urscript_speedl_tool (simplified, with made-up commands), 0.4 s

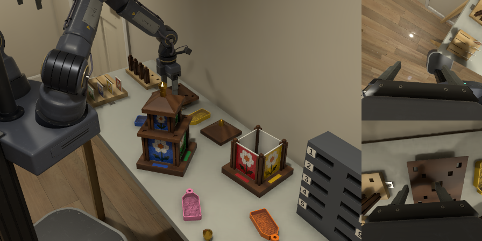R -74 841 1485, 0 100 0, 53 0 -85, 70. L -636 551 1710, 0 100 0, 82 0 -57, 110. Base. Camera 885, -2 56 83, 100 4 0

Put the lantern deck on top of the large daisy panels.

right: speedl(in_tool([-0.001, 0.000, 0.010, 0.00, -0.01, 0.00]), a=5)
right: rq_move(93)
left: speedl(in_tool([0.000, 0.000, 0.000, 0.00, 0.00, 0.00]), a=5)
left: rq_move(0)
set_base([0.000, 0.000, 0.000])
